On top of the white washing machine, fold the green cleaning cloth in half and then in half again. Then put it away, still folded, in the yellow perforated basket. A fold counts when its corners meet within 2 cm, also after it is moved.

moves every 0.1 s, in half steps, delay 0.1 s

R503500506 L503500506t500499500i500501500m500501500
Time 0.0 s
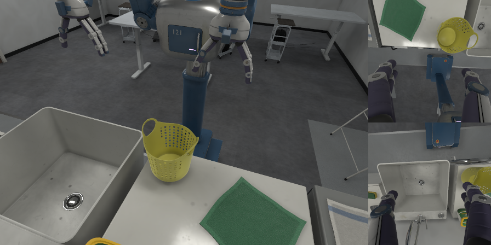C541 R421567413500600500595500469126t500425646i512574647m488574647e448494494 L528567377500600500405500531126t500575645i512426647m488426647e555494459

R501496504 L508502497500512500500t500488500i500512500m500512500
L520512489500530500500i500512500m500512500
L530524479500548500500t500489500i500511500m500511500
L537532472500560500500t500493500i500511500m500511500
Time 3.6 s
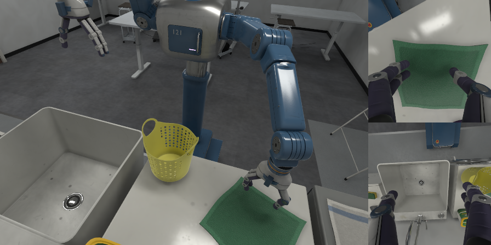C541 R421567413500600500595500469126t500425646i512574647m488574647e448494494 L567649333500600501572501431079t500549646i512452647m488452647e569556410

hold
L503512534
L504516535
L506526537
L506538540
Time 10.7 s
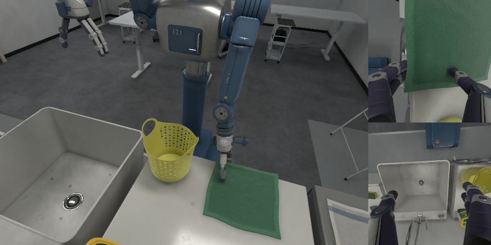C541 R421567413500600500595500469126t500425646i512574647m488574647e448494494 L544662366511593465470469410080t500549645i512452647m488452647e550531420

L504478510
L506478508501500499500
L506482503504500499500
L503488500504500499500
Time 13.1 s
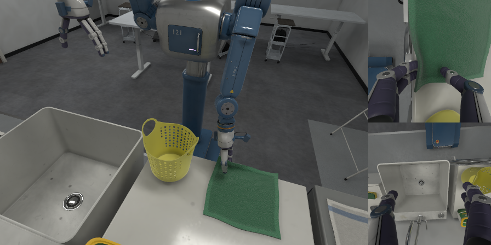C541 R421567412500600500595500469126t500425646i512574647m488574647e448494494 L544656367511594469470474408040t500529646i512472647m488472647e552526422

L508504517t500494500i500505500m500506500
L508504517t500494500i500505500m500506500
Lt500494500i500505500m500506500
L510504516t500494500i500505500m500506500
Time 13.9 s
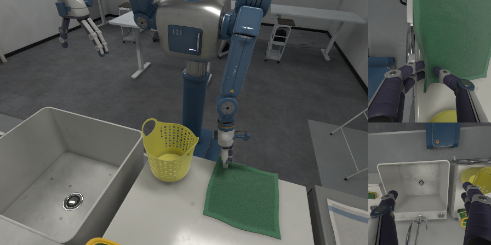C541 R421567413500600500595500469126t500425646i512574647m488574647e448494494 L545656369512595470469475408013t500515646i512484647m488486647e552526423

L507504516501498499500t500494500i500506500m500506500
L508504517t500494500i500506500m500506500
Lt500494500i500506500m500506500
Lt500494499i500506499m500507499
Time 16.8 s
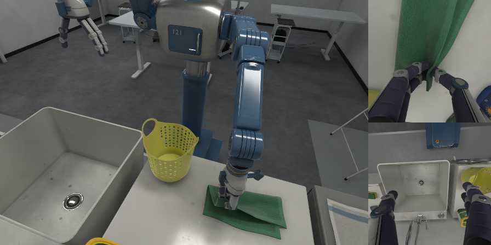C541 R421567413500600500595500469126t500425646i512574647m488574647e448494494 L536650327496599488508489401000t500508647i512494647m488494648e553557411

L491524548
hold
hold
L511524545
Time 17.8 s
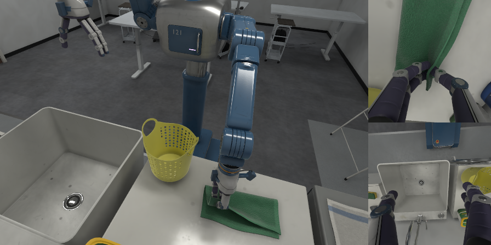C541 R421567413500600500595500469126t500425646i512574647m488574647e448494494 L532651327496599488505488401000t500508647i512494647m488494648e551557411

hold
L508522545
L501522549511500497500
L494524554
L493532555511502497500
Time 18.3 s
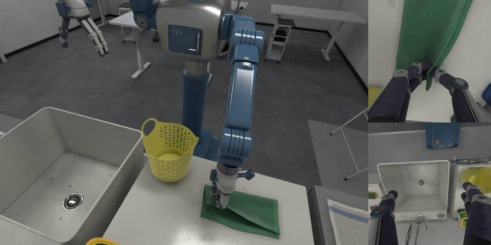C541 R421567413500600500595500469126t500425646i512574647m488574647e448494494 L531651328496599488505489401000t500508647i512494647m488494648e550557412

L497540551
L506544545508502497500
L511542542506502497500
L513534544
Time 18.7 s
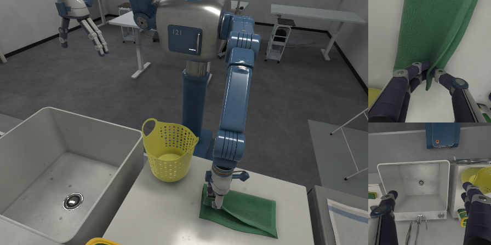C541 R421567413500600500595500469126t500425646i512574647m488574647e448494494 L529654329496599489504489401000t500508647i512494647m488494648e548560412

L511526545507500499500
hold
hold
hold
hold
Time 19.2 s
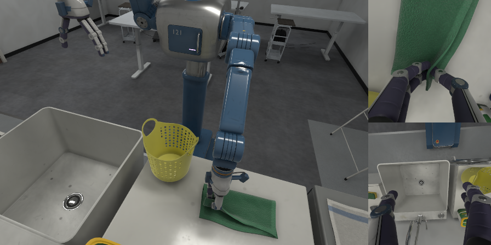C541 R421567413500600500595500469126t500425646i512574647m488574647e448494494 L529656329496599488503488401000t500508647i512494647m488494648e548560412

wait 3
L504518547
L497518551511500497500
L497524551
L501532549508500497500
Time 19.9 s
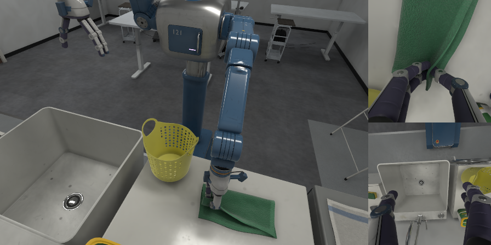C541 R421567413500600500595500469126t500425646i512574647m488574647e448494494 L527655329496599488503488401000t500508647i512494647m488494648e548560412

L507532547507500499500
hold
L511522545
hold
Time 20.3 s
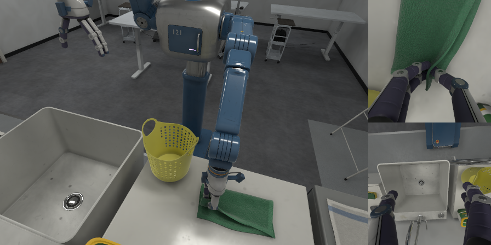C541 R421567413500600500595500469126t500425646i512574647m488574647e448494494 L526657330496599488503488401000t500508647i512494647m488494648e547561412

hold
hold
L508512528507500499500t500490495i500505497m500509496
L501486504500500500500t500510500i500487501m500488500
L511524548511500497500t500533500i500467501m500466500
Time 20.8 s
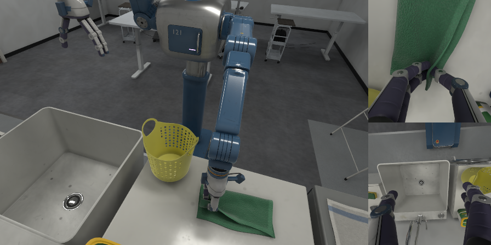C541 R421567413500600500595500469126t500425646i512574647m488574647e448494494 L525655327496599487503487401000t500508647i512493647m488494648e547562412

L515538569t500538500i500465501m500460499
Lt500530499i500470499m500469498
L514520551t500515498i500483498
hold
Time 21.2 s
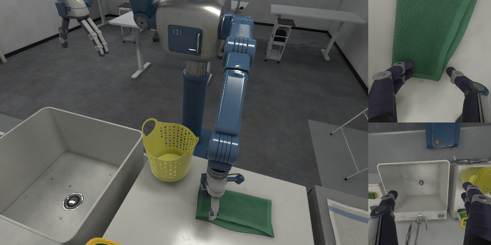C541 R421567413500600500595500469126t500425646i512574647m488574647e448494494 L525656328496599488503488401071t500545647i512458648m488456648e547563412

hold
hold
hold
L513520552511500497500
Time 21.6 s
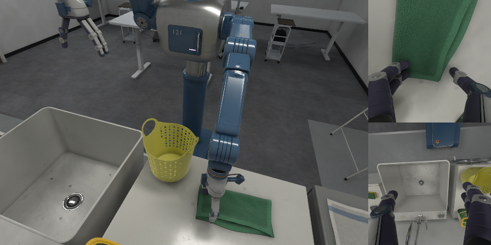C541 R421567412500600500595500469126t500425646i512574647m488574647e448494494 L526656328496599488503488401080t500549646i512452647m488452647e547564412

hold
hold
hold
hold
L515518547507494499500
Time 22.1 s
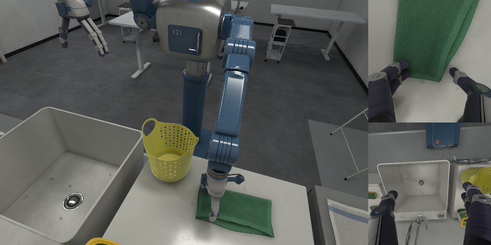C541 R421567412500600500595500469126t500425646i512574647m488574647e448494494 L526657329496599490503490401080t500549646i512452647m488452647e547565412

L524516544507482499500
L535514541508466500500
L547514538508450500500
L554514540508436503500
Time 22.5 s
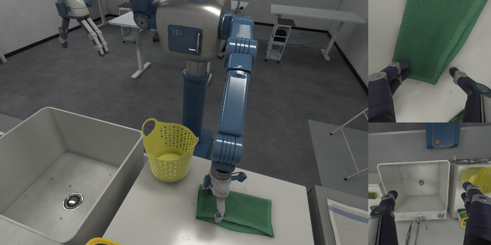C541 R421567413500600500595500469126t500425646i512574647m488574647e448494494 L529656327497599489520490403080t500549646i512452647m488452647e548564411

L559510540507426504500
L559508543508420506500
L558508547510416507500
L552508550510420507500
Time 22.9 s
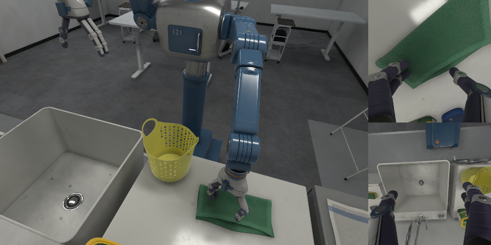C541 R421567413500600500595500469126t500425646i512574647m488574647e448494494 L539653326497599487568492427080t500549646i512452647m488452647e553560411

L548506548510426507500
L537506545508438506500
L527506544507454504500
L517508540506472503500
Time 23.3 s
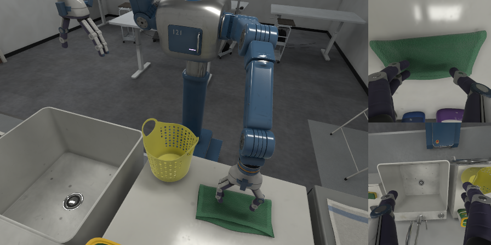C541 R421567413500600500595500469126t500425646i512574647m488574647e448494494 L546651328497599486595498468080t500549646i512452647m488452647e558553411

L511510534506486503500
hold
L504510524
hold
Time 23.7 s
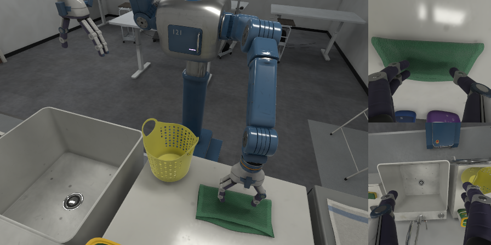C541 R421567413500600500595500469126t500425646i512574647m488574647e448494494 L548651330496599487597501477080t500549646i512452647m488452647e560550412

hold
L504520524
L506534525
L504544527506500497500
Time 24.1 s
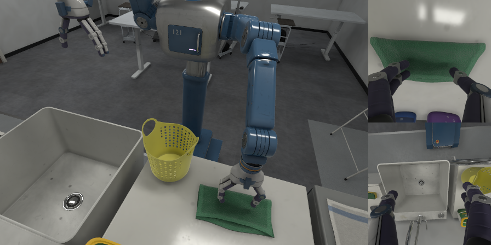C541 R421567413500600500595500469126t500425646i512574647m488574647e448494494 L548653330496599487597501477080t500549646i512452647m488452647e560551411

L504544524
L504540527
L506534528
L506524534506488497500
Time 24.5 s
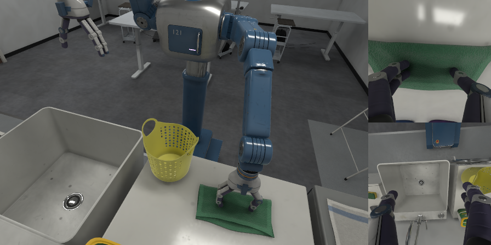C541 R421567412500600500595500469126t500425646i512574647m488574647e448494494 L547659329497599488597500477080t500549646i512452646m488452647e559557410

L506520542510470499500
L506520548513458499500
L504520550514456497500
L504518550514456497500
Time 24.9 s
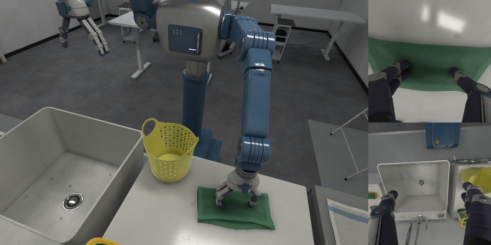C541 R421567413500600500595500469126t500425646i512574647m488574647e448494494 L547659332499599490600501498079t500549645i512453646m488452647e558558410

L503518551516456499500
L501518552516456499500
L501518552516456499500i500498501
L503518554514454497500
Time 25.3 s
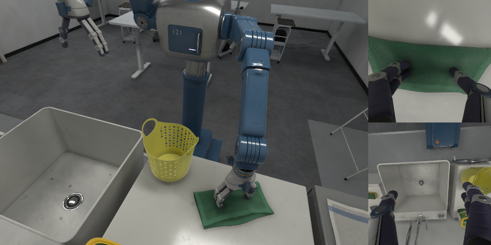C541 R421567413500600500595500469126t500425646i512574647m488574647e448494494 L546659335501600495596501528079t500549645i512453646m488452647e557557411

L501516555513454499500
L500514554511456500500
L499512549508454500500
L497510545506454497500i500499500
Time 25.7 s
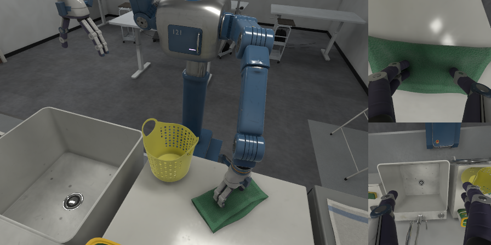C541 R421567413500600500595500469126t500425646i512574647m488574647e448494494 L545659339500600499582500557080t500549645i512452647m488452647e557555411

L496508544503454497500
L493506544503456497500
L490506541503454500500
L490506541503456500500
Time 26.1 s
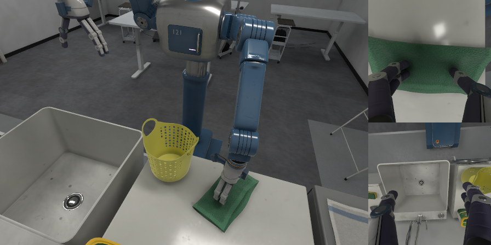C541 R421567413500600500595500469126t500425646i512574647m488574647e448494494 L543659344501600499560500580080t500549645i512451647m488452647e556550412

L489504540504454499500t500501500i500500499
L489504537503458497500
L489504534501462499500
L493494524501474499500i500501500m500502500
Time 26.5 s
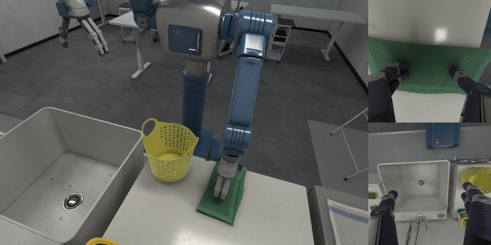C541 R421567413500600500595500469126t500425646i512574647m488574647e448494494 L540660350501600500534500594080t500548645i512451646m488451646e554546413

L500480514
L503466508497500500500
L504458507492504497500
L507462516479506493500m500500501
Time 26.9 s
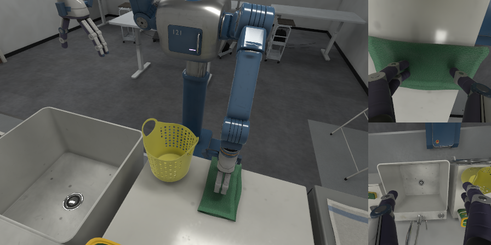C541 R421567412500600501595500469126t500425646i512574647m488574647e448494494 L539655352501600499527501596080t500549645i512452646m488452646e554541415

L511474531469506489500m500499500
L517484545467506487500
L521490552472504489500
L523494557475504489500
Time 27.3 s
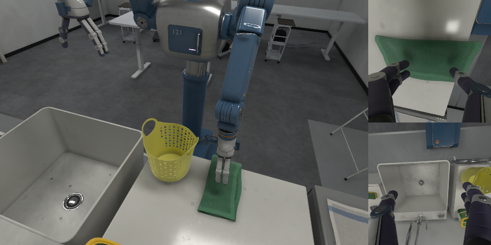C541 R421567413500600500595500469126t500425646i512574647m488574647e448494494 L541651358507597478532518593080t500549645i512452646m488452647e553529421

L521498552480504491500
L520502551482504493500
L520502548483502494500
L517504548484502496500
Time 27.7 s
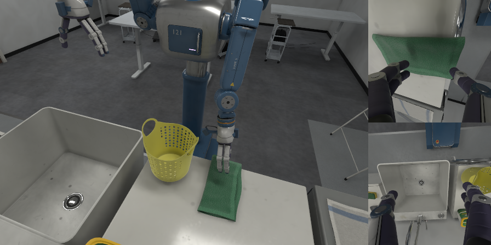C541 R421567412500600501595500469126t500425646i512574647m488574647e448494494 L544650367512593465536529589081t500549645i512452646m488452646e552522425

L515504544487502496500
L513504538490502496500
L510502527493500499500
hold
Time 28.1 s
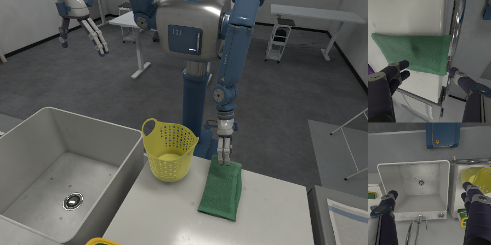C541 R421567413500600500595500469126t500425646i512574647m488574647e448494494 L546650373513589457538535585081t500549645i512452646m488452646e550520427

L504502510499500499500
hold
hold
L504512507493496501500
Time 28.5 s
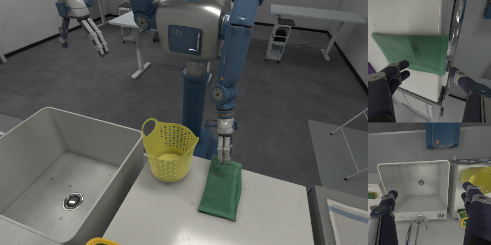C541 R421567412500600500595500469126t500425646i512574647m488574647e448494494 L546650373513589456538536585081t500549645i512452646m488452646e549520427

L506528506483490503500
L504540504479488504500
L503544503479488504500
L503540503484490504500
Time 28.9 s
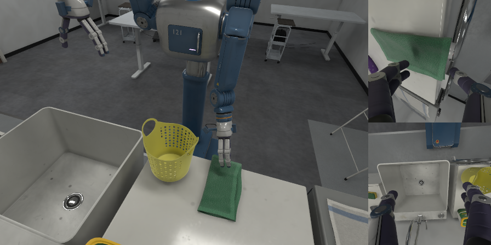C541 R421567413500600500595500469126t500425646i512574647m488574647e448494494 L546656373514584448532546583081t500549645i512452646m488452646e546525425

L503532503489492503500
L500518500494496503500
L499506496
L499500490
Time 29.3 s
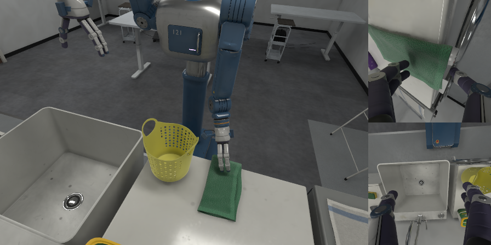C541 R421567412500600500595500469126t500425646i512574647m488574647e448494494 L546661372515581443527552581081t500549645i512452646m488452646e542533421

L499498490
L500492492
L499484493500502503500
L500480497501502504500
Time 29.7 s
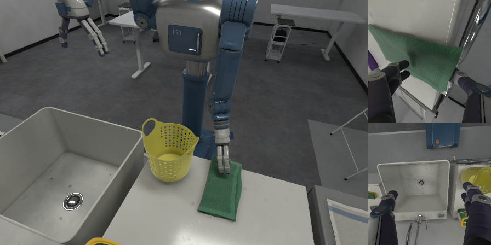C541 R421567412500600500595500469126t500425646i512574647m488574647e448494494 L545661369515581443527552581081t500549645i512452646m488452646e543533421

L503478500503502503500
L503478500504502501500
L503478500504502501500
L501478499504502501500
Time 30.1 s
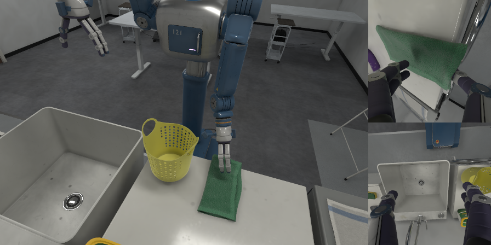C541 R421567413500600500595500469126t500425646i512574647m488574647e448494494 L545656368512583445527551582081t500549645i512452646m488452646e546529422

L501480499504502501500
L503484500
hold
L503498506
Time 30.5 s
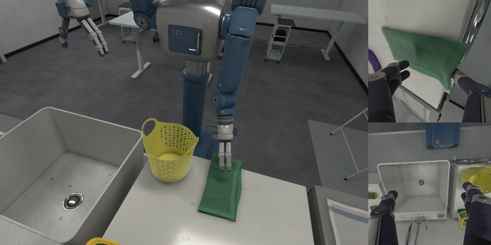C541 R421567413500600500595500469126t500425646i512574647m488574647e448494494 L545653367510584447528549583081t500549645i512452646m488452646e549525424

hold
hold
hold
hold
L506502503
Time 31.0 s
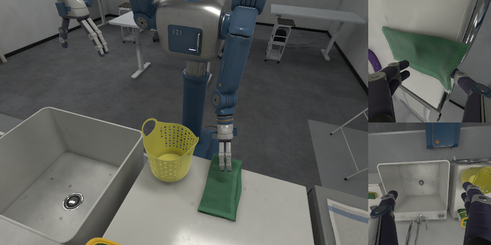C541 R421567413500600500595500469126t500425646i512574647m488574647e448494494 L545653367510584447528549583081t500549645i512452646m488452646e549525424

hold
hold
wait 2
L503500506500500500500t500495500i500506500m500505500
L503500508501500501500
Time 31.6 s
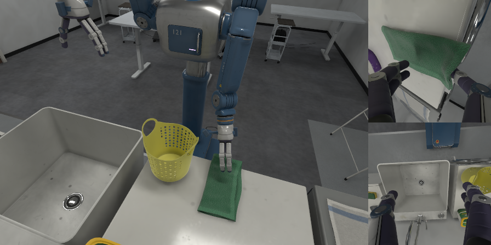C541 R421567413500600500595500469126t500425646i512574647m488574647e448494494 L545653367510584447528549583081t500549645i512452646m488452646e550525423

L504502510i500506500m500505500
Lt500498500i500505500m500505500
L504504510t500498500i500505500m500505500
L504502510503500500500t500496500i500505500m500505500
